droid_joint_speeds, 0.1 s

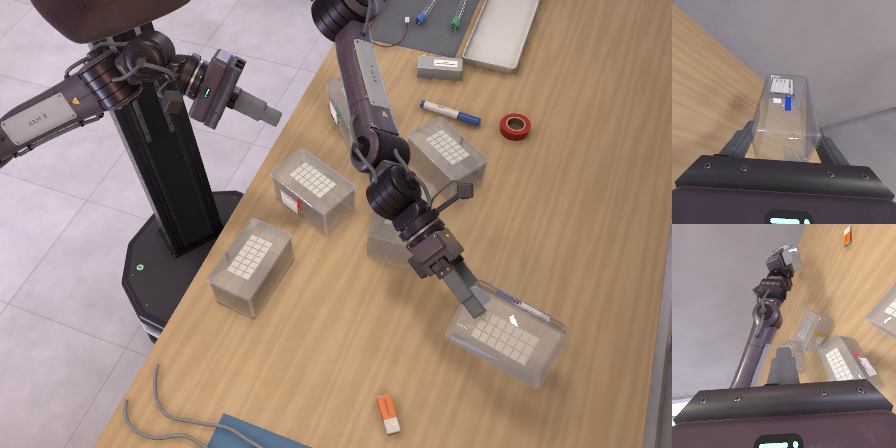R joints 13 23 -53 131 -6 -58 -82, 422 101 284, 65 62 -44, -3 -56 -83, 0. L joints 50 21 -58 52 9 -30 -69, 821 215 165, 92 11 -37, 36 -56 74, 80. Torso joints 851. Camera 1125 -187 1032, -51 28 -81, 53 85 -4

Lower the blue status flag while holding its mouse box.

[0.00, 0.00, 0.00, 0.00, 0.00, 0.00, 0.00, 1.00, -0.24, -0.04, 0.27, 0.09, 0.20, 0.00, 0.39, 0.40, 0.000]
